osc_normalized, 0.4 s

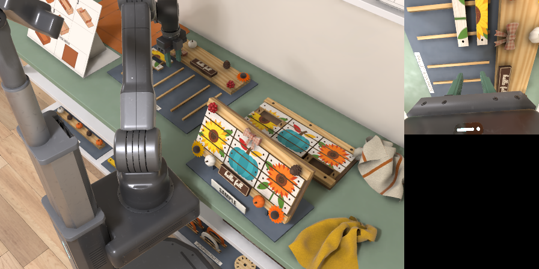R 484 458 86, 0 -2 -100, 99 11 0, 40. Base. Camera -300 -776 1229, 40 55 -73, 79 -61 -2

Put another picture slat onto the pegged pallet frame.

[-0.132, 0.520, -0.043, 0.002, 0.003, -0.008, 0.28, 0.000, 0.000, 0.000]
